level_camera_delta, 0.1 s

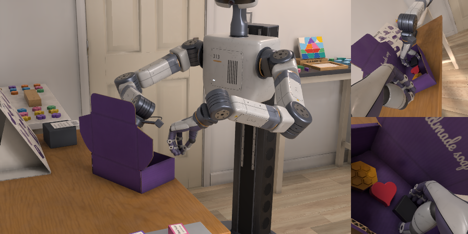R -188 654 1592, -8 100 6, -65 0 -76, 58, tips 15 11 125, 21 83 125, 4 84 125, -12 84 122, -27 84 109. L 20 540 1449, -15 98 9, 82 17 -54, 0, tips 14 -43 122, 21 -52 126, 4 -50 125, -13 -51 122, -27 -53 110. Base. Camera 1493, 0 28 96, 100 0 0

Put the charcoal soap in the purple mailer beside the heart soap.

R500500500500500500481t500510500i500491500m500491500r500491500l500491500 L500500500t500499500i500502499m500500500 B500500500
